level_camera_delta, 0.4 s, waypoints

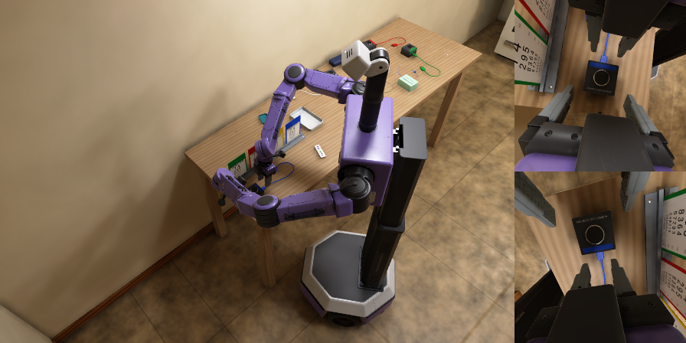R -67 1456 1141, -7 100 -5, -62 -1 78, 40. L -145 1454 1078, 39 87 31, 63 0 -78, 94. Base. Camera 1523, -5 77 63, 100 7 0

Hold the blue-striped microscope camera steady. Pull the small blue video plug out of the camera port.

R493545497499500500497 L517537516500500500500
